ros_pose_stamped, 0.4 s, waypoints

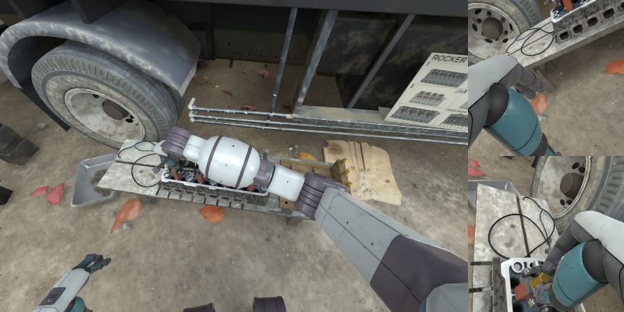R 696 221 529, 0 -1 -100, 75 67 0, 9, tips 21 37 153, 23 80 155, 9 54 93. L 282 423 493, 0 0 -100, -100 0 0, 119, tips 21 13 152, 30 -130 154, 6 -130 154. Base. Head -6 55. Camera 257 -7 1190, 57 -6 -82, -10 -100 0
right_pose: {position: {x: 0.6955, y: 0.2209, z: 0.5287}, orientation: {x: 0.409, y: 0.913, z: -0.002, w: 0.002}}
right_gripper: {position: 0.0091}
right_thumb: {thumb_x: 0.0213, thumb_y: 0.0374, thumb_z: 0.1534}
right_index: {index_x: 0.0232, index_y: 0.0797, index_z: 0.1546}
right_middle: {middle_x: 0.0087, middle_y: 0.0539, middle_z: 0.0925}
left_pose: {position: {x: 0.2821, y: 0.4233, z: 0.4930}, orientation: {x: -0.707, y: 0.707, z: 0.000, w: 0.000}}
left_gripper: {position: 0.1190}
left_thumb: {thumb_x: 0.0214, thumb_y: 0.0135, thumb_z: 0.1519}
left_index: {index_x: 0.0300, index_y: -0.1296, index_z: 0.1536}
left_middle: {middle_x: 0.0058, middle_y: -0.1301, middle_z: 0.1545}
base: {forward: 0.0000, left: 0.0000, turn_left: 0.000}
head: {pan: -0.100, tilt: 0.965}

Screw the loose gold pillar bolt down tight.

right_pose: {position: {x: 0.6965, y: 0.2210, z: 0.5205}, orientation: {x: 0.318, y: 0.948, z: 0.001, w: -0.001}}
right_gripper: {position: 0.0106}
right_thumb: {thumb_x: 0.0213, thumb_y: 0.0360, thumb_z: 0.1533}
right_index: {index_x: 0.0232, index_y: 0.0802, index_z: 0.1556}
right_middle: {middle_x: 0.0087, middle_y: 0.0539, middle_z: 0.0935}
base: {forward: 0.0000, left: -0.0002, turn_left: 0.000}
